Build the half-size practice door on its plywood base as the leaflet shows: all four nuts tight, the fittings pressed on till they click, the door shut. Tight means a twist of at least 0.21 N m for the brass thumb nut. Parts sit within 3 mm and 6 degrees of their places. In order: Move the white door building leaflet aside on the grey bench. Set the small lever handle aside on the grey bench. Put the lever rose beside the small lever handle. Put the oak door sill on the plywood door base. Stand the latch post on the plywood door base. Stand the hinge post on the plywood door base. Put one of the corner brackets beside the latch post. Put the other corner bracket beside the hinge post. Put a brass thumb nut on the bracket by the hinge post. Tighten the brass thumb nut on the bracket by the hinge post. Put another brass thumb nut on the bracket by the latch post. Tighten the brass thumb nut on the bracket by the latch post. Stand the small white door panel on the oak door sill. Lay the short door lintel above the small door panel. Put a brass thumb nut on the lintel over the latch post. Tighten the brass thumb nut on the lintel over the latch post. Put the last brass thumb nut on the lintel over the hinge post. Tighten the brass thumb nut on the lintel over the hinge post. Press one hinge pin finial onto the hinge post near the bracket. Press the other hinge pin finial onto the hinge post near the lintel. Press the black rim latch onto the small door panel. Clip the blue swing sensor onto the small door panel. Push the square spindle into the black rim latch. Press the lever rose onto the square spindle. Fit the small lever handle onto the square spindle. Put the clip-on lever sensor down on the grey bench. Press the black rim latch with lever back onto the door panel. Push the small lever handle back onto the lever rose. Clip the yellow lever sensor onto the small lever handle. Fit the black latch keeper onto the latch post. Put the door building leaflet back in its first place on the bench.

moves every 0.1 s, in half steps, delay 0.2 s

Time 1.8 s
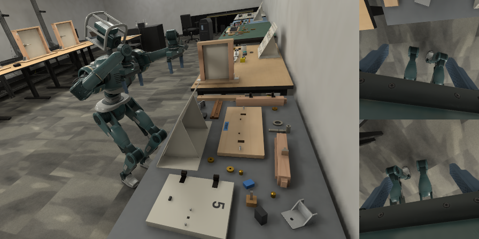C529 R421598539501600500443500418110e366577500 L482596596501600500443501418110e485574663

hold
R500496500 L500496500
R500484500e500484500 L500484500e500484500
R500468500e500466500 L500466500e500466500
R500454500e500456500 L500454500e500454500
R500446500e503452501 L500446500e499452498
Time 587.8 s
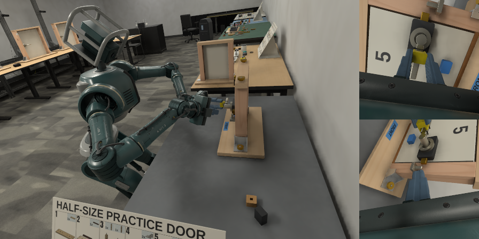C529 R525605453566546559534411531000e432596374 L537616490586499449502600501025e473592587

L508502497
L504502499
L503502497
L504500494
L504500492
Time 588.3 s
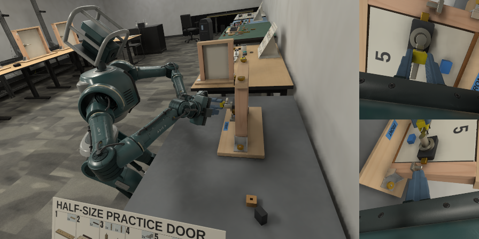C529 R525605453566546559534411531000e432596373 L537616490586499449502600501025e473592587

hold
L504500492
hold
hold
L504500494
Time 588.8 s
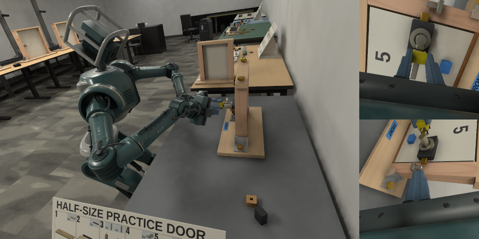C529 R525605453566546559534411531000e432596374 L537616490586499449502600501025e474592587

L505500496
L506500498
L504500501
L505500503
L508500504
hold
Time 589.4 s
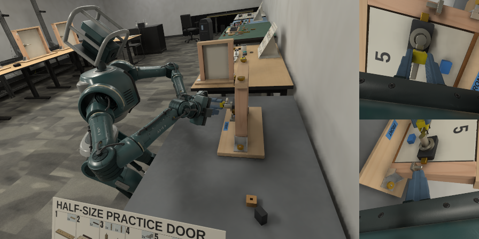C529 R525605453566546559534411531000e432596373 L537616490586499449502600501025e473592587

hold
L497500503
L487500504
hold
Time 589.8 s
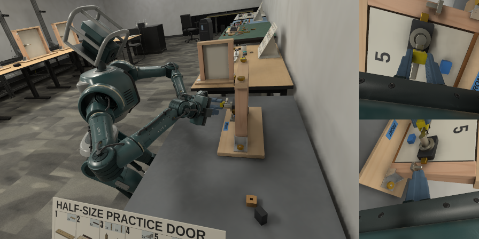C529 R525605453566546559534411531000e432596373 L537616490586499448502600501025e473592587

L494500502
hold
hold
L505498496
L508498493
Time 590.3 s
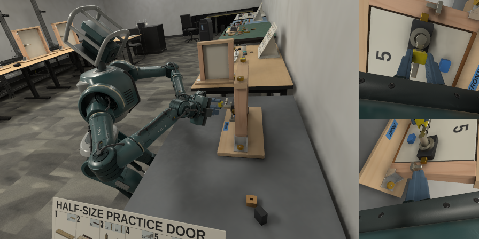C529 R525605453566546559534411531000e432596373 L535616491586499449501600501025e473592588

L512498492
L515498493
hold
L509500497
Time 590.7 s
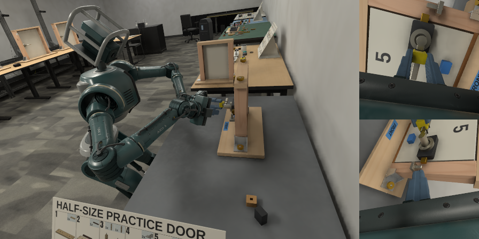C529 R525605453566546559534411531000e432596373 L537615490586499449501600501025e473592587

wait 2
L504500499
L496500501e501492502
L491500503
L489500504
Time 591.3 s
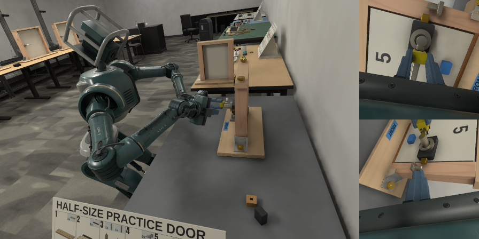C529 R525605453566546559534411531000e432596373 L537615490586499449501600501025e473592587

L491502503
hold
hold
hold
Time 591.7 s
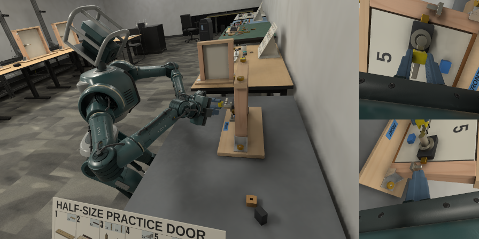C529 R525605453566546559534411531000e432596373 L535615490586499449501600501025e473592588

L504502501
L506504500
L508504499
L510504499
L512502498
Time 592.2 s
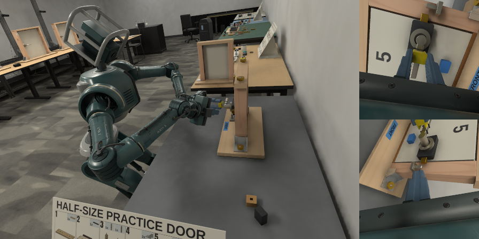C529 R525605453566546559534411531000e432596373 L536616490586499449501600501025e473592588

L511500496
L511500496
hold
hold
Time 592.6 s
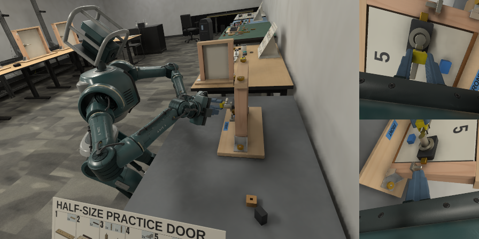C529 R525605453566546559534411531000e432596374 L537616490586499449502600501025e473593587

L506500498
L503500497
L503498495
L503496495
hold
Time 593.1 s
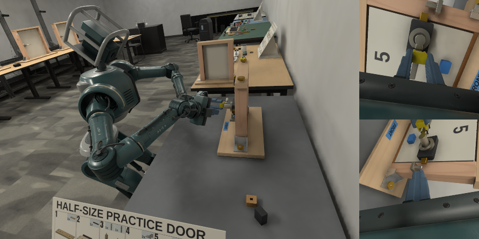C529 R525605453566546559534411531000e432596373 L537616490586499449502600501025e473593587

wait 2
L504496499
hold
L504496501
L505496503
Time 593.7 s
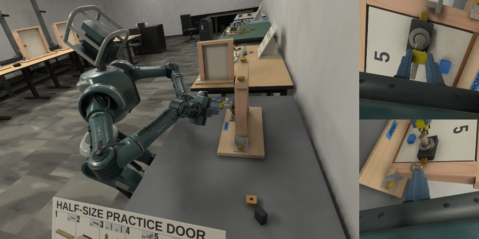C529 R525605453566546559534411531000e432596373 L537616490586499449501600501025e473592587

L506496504
hold
hold
hold
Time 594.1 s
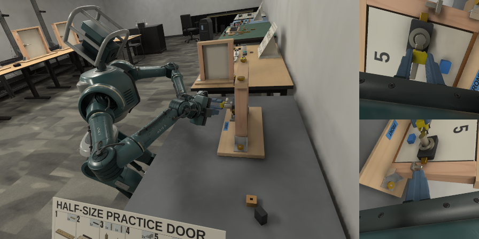C529 R525605453566546559534411531000e432596373 L537616490586500448501600501025e473592587

L495498504
L487500506
L489500504
L494500500
hold
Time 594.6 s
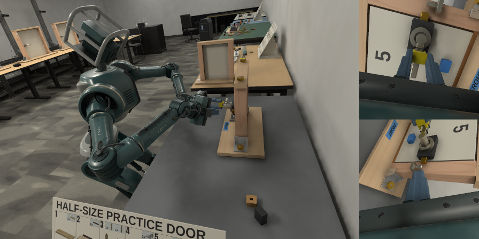C529 R525605453566546559534411531000e432596373 L536616491586499449501600501025e473592588

hold
L503498497
L504494494
L507494496
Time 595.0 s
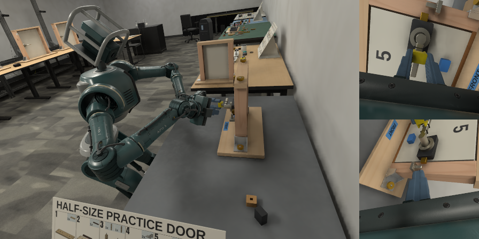C529 R525605453566546559534411531000e432596373 L535616491586499449501600501025e473593589

L509496495
L511498496e504492492
L511498496
L511498496
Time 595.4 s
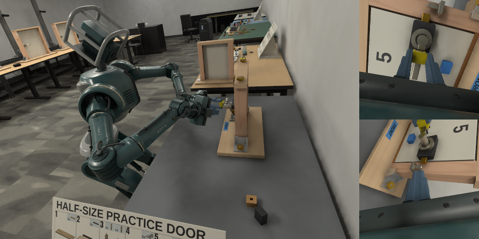C529 R525605453566546559534411531000e432596373 L537615490586499449501600501025e473592587

hold
hold
L502500499
L496500501
L491500503
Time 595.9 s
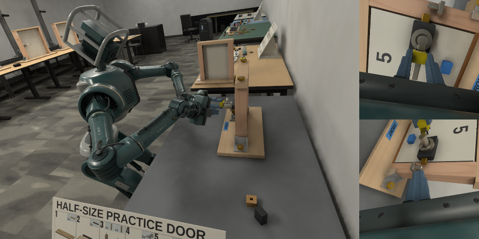C529 R525605453566546559534411531000e432596374 L537615490586500449501600501025e474591587

L487500504
hold
hold
hold
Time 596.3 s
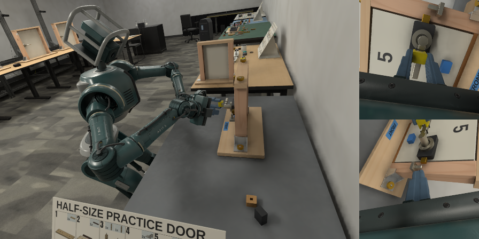C529 R525605453566546559534411531000e432596373 L535615490586499449501600501025e473591588

L501502497
L504504494
L507504496
L509502497
L511502496
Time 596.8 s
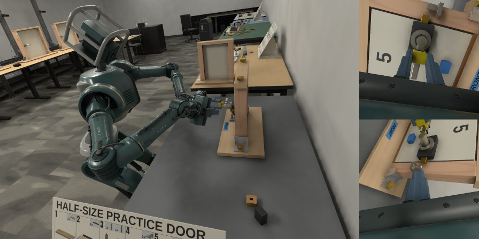C529 R525605453566546559534411531000e432596373 L536615490586499449501600501025e473592587

L511500496
hold
L509502497
hold
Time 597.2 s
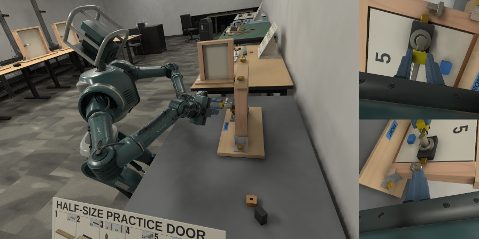C529 R525605453566546559534411531000e432596374 L537615490586499448502600501025e473592587

hold
L506502500
L504502501
L505502503
L506502504
L506502506
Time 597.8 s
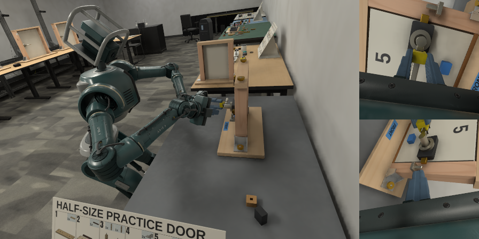C529 R525605453566546559534411531000e432596373 L537615490586499448502600501025e473592587

L507502508
hold
hold
hold
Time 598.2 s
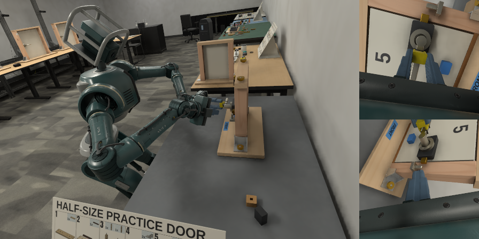C529 R525605453566546559534411531000e432596373 L537616490585499448502600501025e473592587

L505502503
L504502501
L504502499
L503502497
L503502495
hold
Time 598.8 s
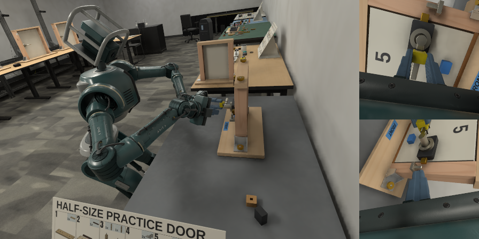C529 R525605453566546559534411531000e432596374 L537616490586499448502600501025e473593587

L503500495
hold
hold
L494500500
L486500503e499494504
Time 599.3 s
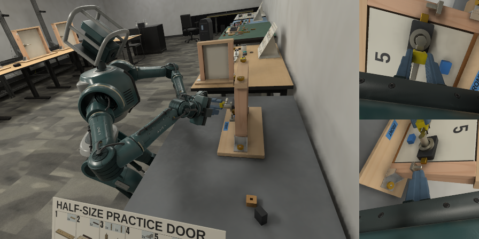C529 R525605453566546559534411531000e432596373 L537616490586499449501600501025e473593587

L489500504
hold
hold
hold
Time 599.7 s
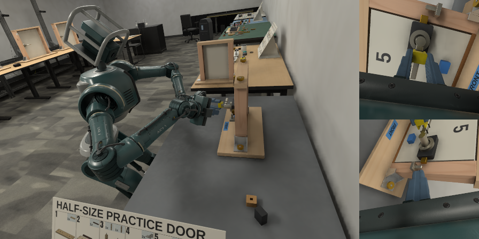C529 R525605453566546559534411531000e432596373 L535616490586499449502600501025e473592587

L503500503
L508500506
L510500505
L511500503
L513500500
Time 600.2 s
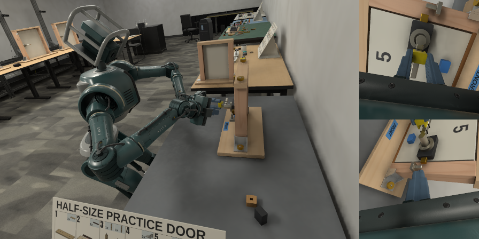C529 R525605453566546559534411531000e432596373 L535616491586499449501600501025e473592588

L513500496
hold
hold
L504502501
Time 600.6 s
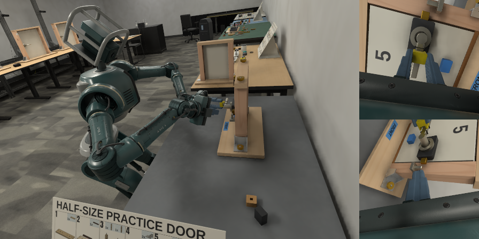C529 R525605453566546559534411531000e432596374 L537616491586499449502600501025e473592588

L497502503
L491502503
L489500504
hold
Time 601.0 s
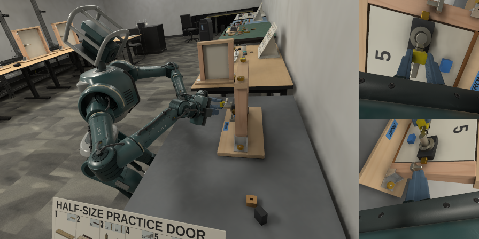C529 R525605453566546559534411531000e432596373 L537616491586499449501600501025e473592588

L496500501
hold
hold
L503500495
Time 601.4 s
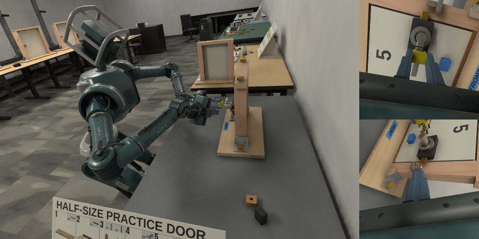C529 R525605453566546559534411531000e432596373 L535616492586499449501600501025e473592589

L503500491
L505500490
L508500491
L510500492
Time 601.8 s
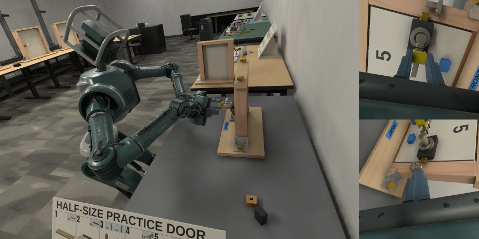C529 R525605453566546559534411531000e432596373 L536616491586499449501600501025e473593588

L513500496
Le504494492
hold
L509502497
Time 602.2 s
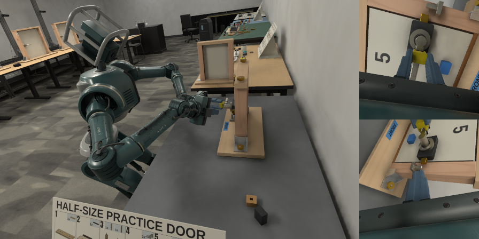C529 R525605453566546559534411531000e432596374 L537616490586499449502600501025e473593587

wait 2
L508500499
L504500501
L505500503
L506500504
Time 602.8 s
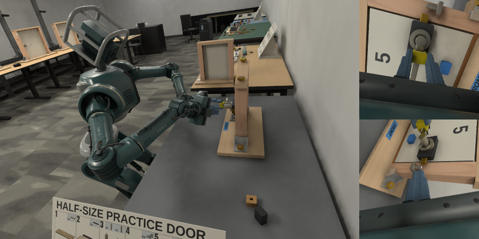C529 R525605453566546559534411531000e432596373 L537616490586499448502600501025e474592587

L506498506
hold
L506498506
hold
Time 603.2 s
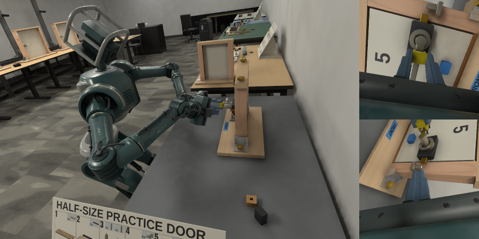C529 R525605453566546559534411531000e432596373 L537616490585499448501600501025e473592587

hold
hold
L504500501
L502500499
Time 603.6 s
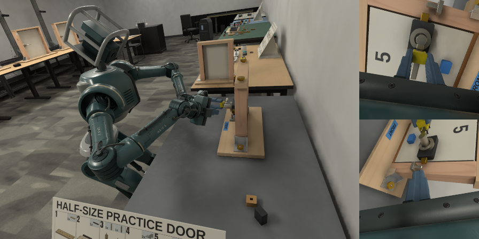C529 R525605453566546559534411531000e432596373 L537615490586499448501600501025e473592587

L501500497
L499500496
L498500494
L496500493
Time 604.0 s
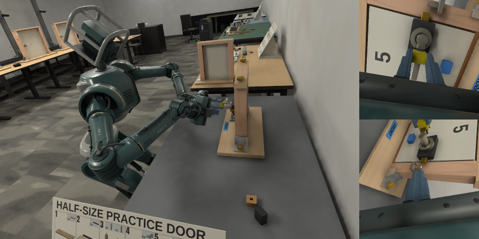C529 R525605453566546559534411531000e432596374 L538615490586499449501600501025e474592587

hold
hold
L501500496
L505500496
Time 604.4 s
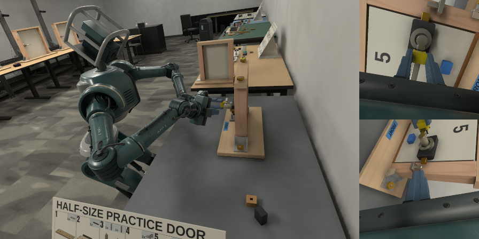C529 R525605453566546559534411531000e432596374 L537615490586499450501600501025e474592586

hold
L501500497
hold
hold
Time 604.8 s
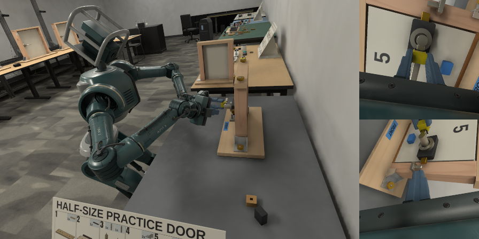C529 R525605453566546559534411531000e432596374 L538615490586499449501600501025e474592586

L503500497
L509500495
L511500494
L511500494
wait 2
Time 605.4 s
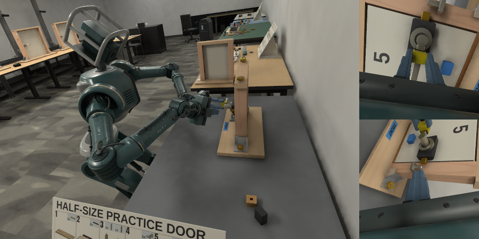C529 R525605453566546559534411531000e432596374 L539615490586499449501600501025e474592586

L507500496
L505500496
hold
L505500496500500500515
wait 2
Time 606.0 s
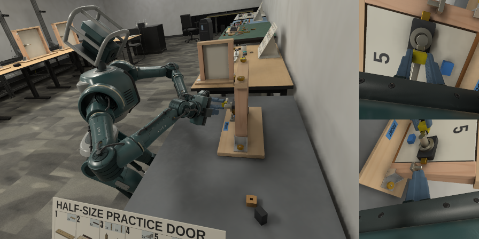C529 R525605453566546559534411531000e432596373 L539615489586500449501600501026e474592586

hold
hold
L501500502
hold
hold
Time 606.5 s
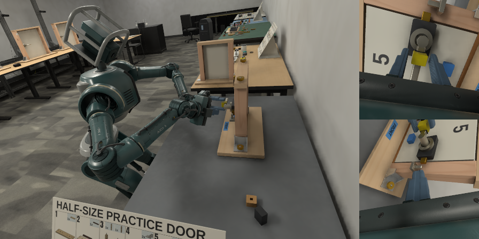C529 R525605453566546559534411531000e432596373 L540615489586500449501600501040e474592585

hold
L492500490
L485500480
L480502473e507500477
L481502468e507500477
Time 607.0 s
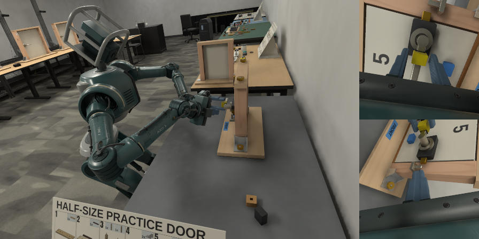C529 R525605453566546559534411531000e432596374 L539615488586499449501600501040e474592585

L482500472e506504475
L486502477e504504482
L492500490
L497500497
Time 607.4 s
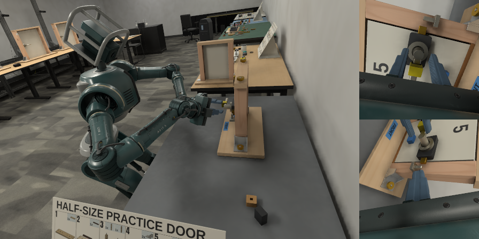C529 R525605453566546559534411531000e432596374 L535616482586500449501600501040e476593580

hold
L500500500500500500460
hold
hold
